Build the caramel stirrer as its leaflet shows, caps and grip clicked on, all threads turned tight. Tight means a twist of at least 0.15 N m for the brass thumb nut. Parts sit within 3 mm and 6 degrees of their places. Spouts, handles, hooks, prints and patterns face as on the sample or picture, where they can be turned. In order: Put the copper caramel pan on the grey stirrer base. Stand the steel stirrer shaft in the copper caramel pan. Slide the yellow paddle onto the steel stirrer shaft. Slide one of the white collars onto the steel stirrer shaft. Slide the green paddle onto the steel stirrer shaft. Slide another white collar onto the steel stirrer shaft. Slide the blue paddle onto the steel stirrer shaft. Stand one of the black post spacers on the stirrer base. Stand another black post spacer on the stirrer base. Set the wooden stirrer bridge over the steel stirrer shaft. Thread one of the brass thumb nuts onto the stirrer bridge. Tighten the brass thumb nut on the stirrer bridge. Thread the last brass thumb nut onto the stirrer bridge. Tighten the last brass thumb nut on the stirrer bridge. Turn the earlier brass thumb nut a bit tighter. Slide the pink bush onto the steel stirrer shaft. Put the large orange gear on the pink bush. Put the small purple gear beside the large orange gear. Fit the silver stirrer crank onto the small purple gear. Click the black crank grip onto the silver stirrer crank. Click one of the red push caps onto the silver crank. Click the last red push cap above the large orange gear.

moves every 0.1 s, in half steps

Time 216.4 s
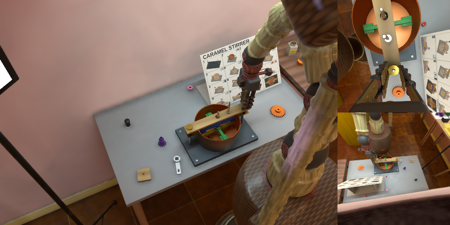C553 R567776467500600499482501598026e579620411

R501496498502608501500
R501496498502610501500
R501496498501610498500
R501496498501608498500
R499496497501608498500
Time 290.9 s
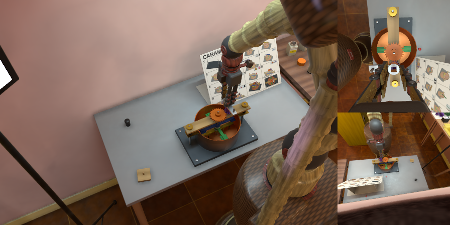C553 R544755456500600500459500591029e576611391

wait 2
R504498500
R506498500498500499500
R507498503
R509498506
R511500505
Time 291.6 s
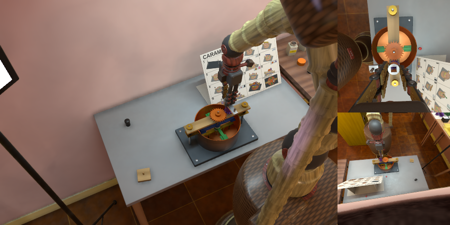C553 R545755457500600499459501591029e576611392

R513500505
R513498505499500497500
R511498505
R507502503
R506504500
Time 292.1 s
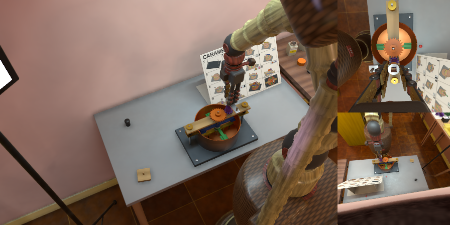C553 R547756459501600499459502591029e576611393

R506506500
R504506500
R503508499
R501508498
R501510498
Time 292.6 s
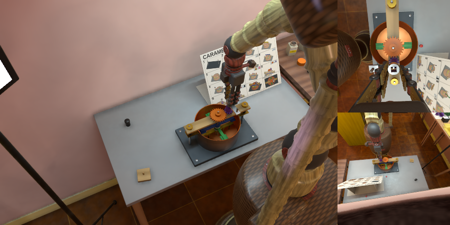C553 R547759459501600499459502591029e575612395

R503508499
R503508497
R503508497
R501508498
R501508498
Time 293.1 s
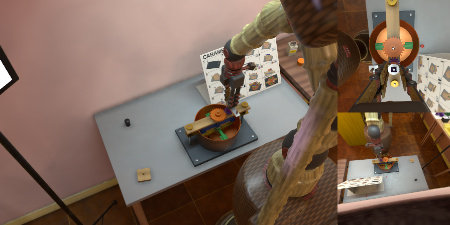C553 R548762459501600499459502591029e574614397

R503508499
R503508499
R503504499
R501502498
R503496499
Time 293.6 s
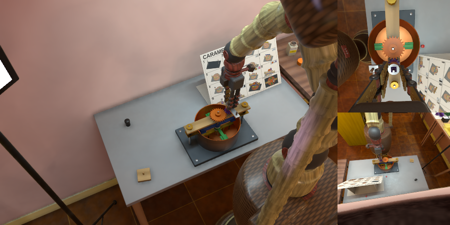C553 R548764459501600499459501591029e574614398

hold
hold
R501498498
hold
hold
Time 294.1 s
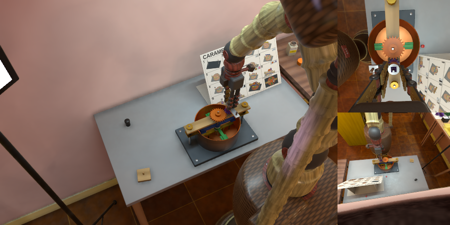C553 R547764459501600499459502591029e574614398

R503498499500500500513
hold
hold
hold
hold
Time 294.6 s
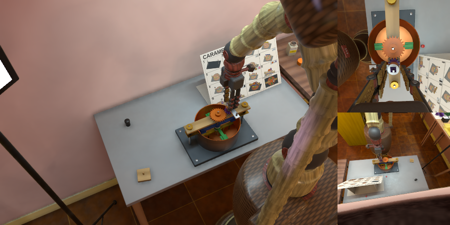C553 R548764459501600499459502591042e574614399

hold
hold
hold
R501482498
R498464499501500503500
R480452501
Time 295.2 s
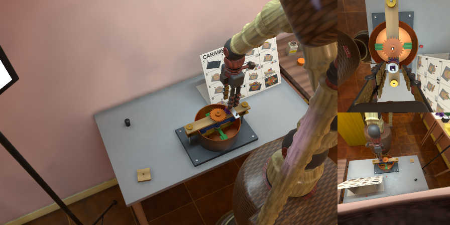C553 R547761459501600499459501591042e575613396

R460452503502500501506
R430474508
R408502514
R400526513
R398536512499500502500
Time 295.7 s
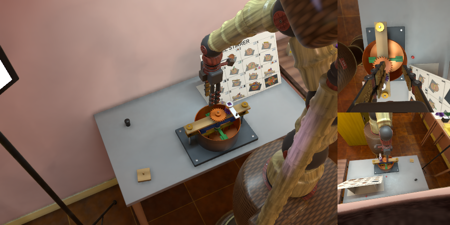C553 R525759462501600500459501591047e567614399

R400540511
R403540510
R403540510
R400540511
R400540513
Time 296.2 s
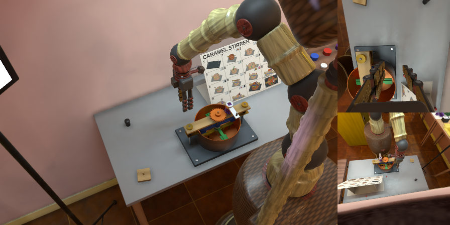C553 R497770465501600500459501591048e549625410

R401542514
R401542514
R400540513
R400540513
R401540514
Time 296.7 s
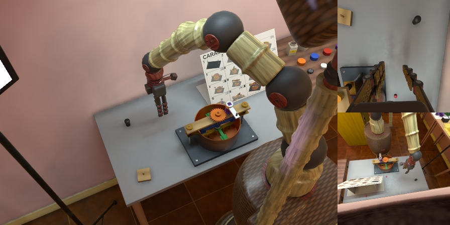C553 R469782469501600499459501591048e530640418

R401540514
R401542514
R400542513
R401540514
R405538515
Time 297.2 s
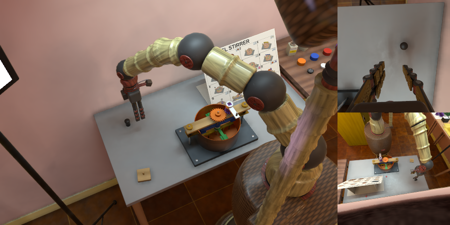C553 R444792472501600499459501591048e512660422

R413536512
R434526508
R459514505
R483504504
R499498502
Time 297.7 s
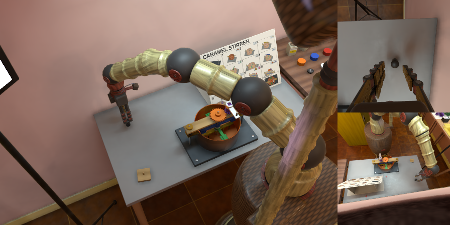C553 R428799474501600500459501591048e503675424

hold
hold
hold
R502504501500500500490
R499512502
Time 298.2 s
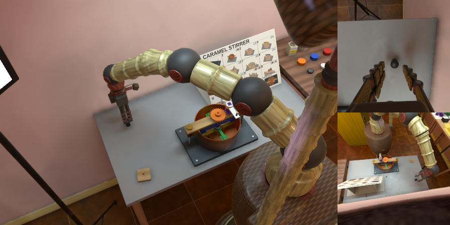C553 R428800475500600500459500591048e503675424

R498528504
R498540504
R502542501
R503534499
R505520498
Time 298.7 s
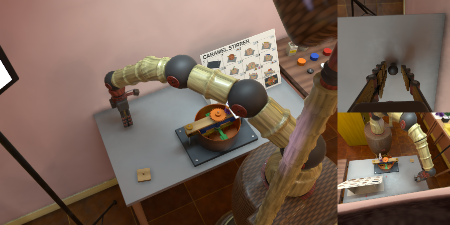C553 R427810475501600499459501591038e501683425

R504508500
hold
hold
R503496499500500500480
hold
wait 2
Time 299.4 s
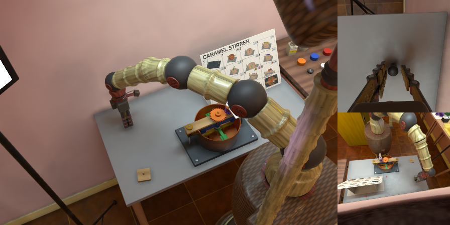C553 R427811475500600500459501591037e501684425

hold
hold
hold
hold
hold
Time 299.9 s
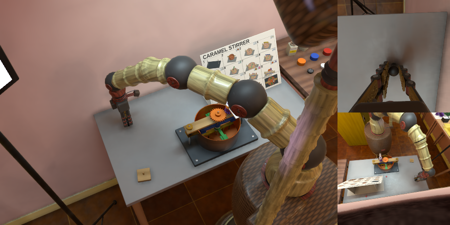C553 R427811475500600500459501591024e501684425

R503496499501500503490
hold
R504496500500500500500
hold
R503496499
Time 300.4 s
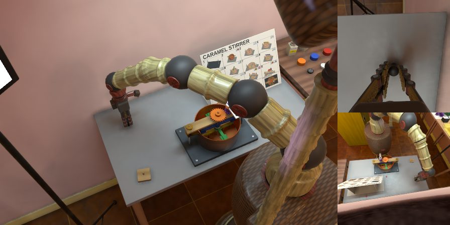C553 R427811476500600500459500591024e501684426

hold
hold
hold
R507484499
R515470495
